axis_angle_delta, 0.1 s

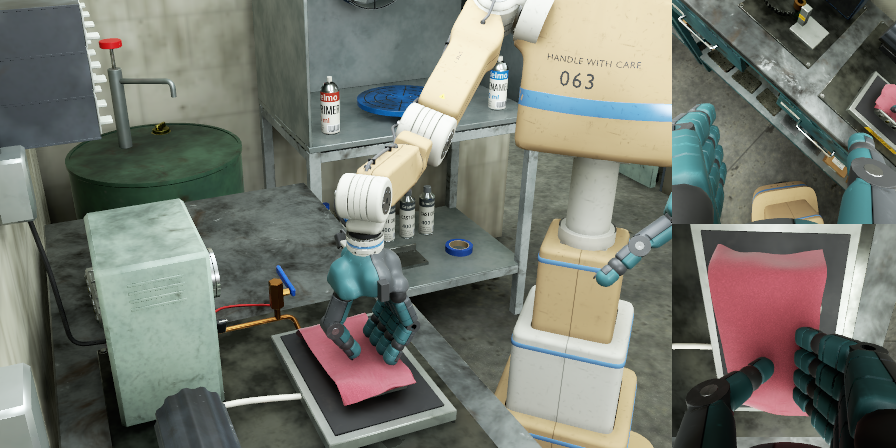R 670 -276 99, -1 1 -100, -71 70 1, 24, tips 0 -26 180, 43 24 183, 14 24 183, -14 24 183, -43 24 183. L 595 177 248, 53 -21 -82, -6 -98 21, 156, tips 0 97 180, 43 -93 183, 14 -93 183, -14 -93 183, -43 -93 183. Camera 1656 127 837, -82 -38 -44, -41 91 -2

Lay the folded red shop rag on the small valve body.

right position: 0.1 0.1 -0.2; rotation: 0.40 0.91 0.13 0.1; gripper: 2.5; thumb: 0.0 0.0 0.0; index: 0.0 0.0 0.0; middle: 0.0 0.0 0.1; ring: 0.0 0.1 0.0; little: 0.0 0.0 0.0
left position: 0.0 0.0 0.0
